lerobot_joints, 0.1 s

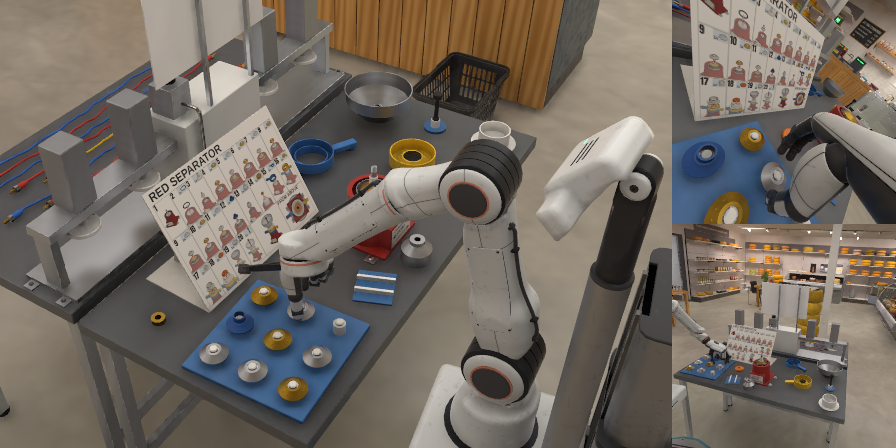R joints 7 7 130 -71 45 96, 519 -163 827, 0 -1 -100, 38 -92 1, 65, tips 22 24 176, 34 110 178, 9 110 178, -14 57 93, -30 55 84. Torso joints 424. Base. Camera -19 950 2086, 29 -71 -65, -93 -38 0
{"j1.pos": 6.7, "j2.pos": 7.2, "j3.pos": 130.1, "j4.pos": -70.8, "j5.pos": 44.8, "j6.pos": 95.8, "grip.pos": 47, "thumb_x.pos": 21.5, "thumb_y.pos": 23.7, "thumb_z.pos": 176.4, "index_x.pos": 33.9, "index_y.pos": 109.7, "index_z.pos": 178.2, "middle_x.pos": 9.4, "middle_y.pos": 109.5, "middle_z.pos": 178.4, "ring_x.pos": -13.7, "ring_y.pos": 56.7, "ring_z.pos": 93.3, "little_x.pos": -29.9, "little_y.pos": 55.5, "little_z.pos": 84.4, "t1.pos": 424.5, "forward.pos": 0.0, "left.pos": 0.0, "turn_left.pos": 0.0}

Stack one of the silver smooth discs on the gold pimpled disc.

{"j1.pos": 7.0, "j2.pos": 10.0, "j3.pos": 131.0, "j4.pos": -74.6, "j5.pos": 42.5, "j6.pos": 101.8, "grip.pos": 47, "thumb_x.pos": 21.7, "thumb_y.pos": 24.2, "thumb_z.pos": 176.4, "index_x.pos": 33.8, "index_y.pos": 109.8, "index_z.pos": 178.2, "middle_x.pos": 9.4, "middle_y.pos": 109.6, "middle_z.pos": 178.3, "ring_x.pos": -13.8, "ring_y.pos": 56.8, "ring_z.pos": 93.5, "little_x.pos": -29.8, "little_y.pos": 55.7, "little_z.pos": 83.5, "t1.pos": 424.4, "forward.pos": 0.0, "left.pos": 0.2, "turn_left.pos": 0.0}
